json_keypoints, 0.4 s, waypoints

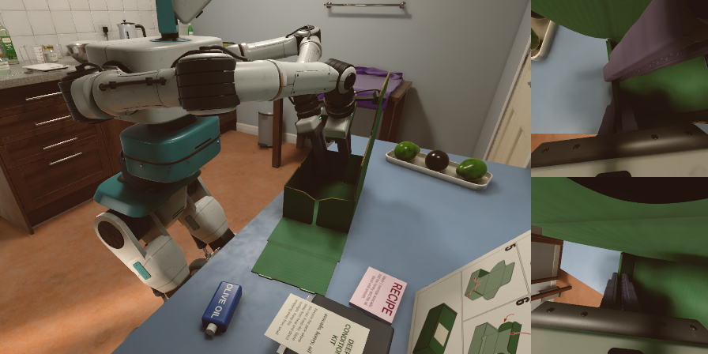R 513 119 95, 9 50 -86, 0 -86 -51, 11. L 465 126 33, 36 1 -93, -1 -100 -2, 9. Base. Camera 610 -674 438, -34 81 -48, 92 39 1
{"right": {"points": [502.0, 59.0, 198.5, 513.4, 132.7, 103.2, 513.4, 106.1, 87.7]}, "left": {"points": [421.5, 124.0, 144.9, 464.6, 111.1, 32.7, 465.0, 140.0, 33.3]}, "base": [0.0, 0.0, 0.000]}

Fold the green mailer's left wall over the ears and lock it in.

{"right": {"points": [503.0, 60.5, 216.8, 513.5, 131.6, 119.9, 513.5, 109.9, 107.2]}, "left": {"points": [423.1, 120.3, 135.5, 464.2, 114.9, 22.1, 464.4, 141.3, 24.0]}}
